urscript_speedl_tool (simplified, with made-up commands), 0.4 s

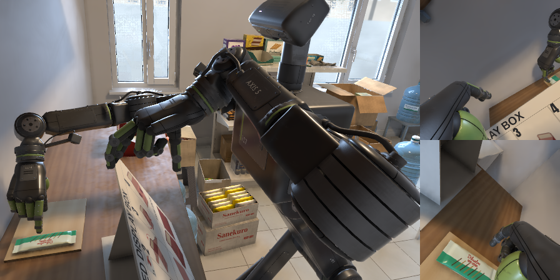R -381 509 593, -2 100 0, 32 0 -95, 44, tips 15 6 125, 15 87 125, 6 43 74, -10 41 65, -21 39 59. L -96 266 467, -23 97 -9, 90 25 34, 96, tips 16 12 123, 23 -101 126, 6 -106 126, -10 -40 66, -21 -39 59. Base. Camera 597, 3 42 91, 100 -7 0

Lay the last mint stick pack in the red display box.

right: speedl(in_tool([0.003, 0.001, 0.033, 0.00, 0.00, 0.00]), a=5)
right: rq_move(143)
right: set_thumb([0.000, 0.006, 0.000])
right: set_index([0.000, -0.004, 0.000])
right: set_middle([0.000, 0.000, 0.000])
right: set_ring([0.000, 0.000, 0.000])
right: set_little([0.000, 0.000, 0.000])
left: speedl(in_tool([0.001, 0.000, 0.000, 0.00, 0.00, 0.00]), a=5)
left: rq_move(0)
left: set_thumb([0.000, 0.000, 0.000])
left: set_index([0.000, 0.000, 0.000])
left: set_middle([0.000, 0.000, 0.000])
left: set_ring([0.000, 0.000, 0.000])
left: set_little([0.000, 0.000, 0.000])
set_base([0.000, 0.000, 0.000])
